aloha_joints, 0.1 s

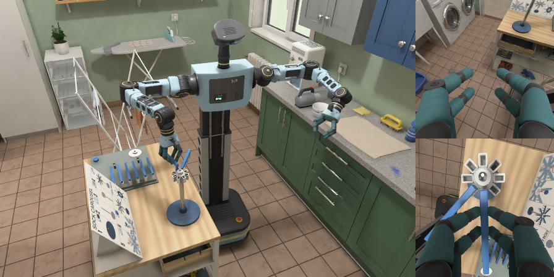R joints -43 98 47 114 95 -83 102, 432 -367 299, 12 4 -99, 31 -95 0, 5, tips 19 -11 130, 19 10 130, -19 11 130, -19 -11 131. L joints 51 93 -54 97 137 -62 21, 477 368 330, 38 -67 -64, -87 -49 0, 34, tips 18 25 131, 19 -25 131, -19 -25 131, -19 25 131. Torso joints 853. Base. Camera 1506 -496 1155, -79 22 -57, 27 96 -1
[0.898, 1.624, -0.949, 1.695, 2.393, -1.089, 0.368, 0.31, 0.018, 0.025, 0.131, 0.019, -0.025, 0.131, -0.019, -0.025, 0.131, -0.019, 0.025, 0.131, -0.750, 1.716, 0.812, 1.992, 1.665, -1.452, 1.778, 0.05, 0.019, -0.011, 0.130, 0.019, 0.010, 0.130, -0.019, 0.011, 0.130, -0.019, -0.011, 0.131, 0.853, 0.000, 0.000, 0.000]

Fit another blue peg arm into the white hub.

[0.898, 1.623, -0.949, 1.694, 2.393, -1.089, 0.369, 0.31, 0.018, 0.025, 0.131, 0.019, -0.025, 0.131, -0.019, -0.024, 0.131, -0.019, 0.025, 0.131, -0.760, 1.714, 0.800, 1.996, 1.654, -1.432, 1.780, 0.00, 0.019, 0.008, 0.120, 0.019, -0.021, 0.110, -0.019, -0.021, 0.110, -0.019, 0.022, 0.109, 0.853, 0.000, 0.000, 0.000]
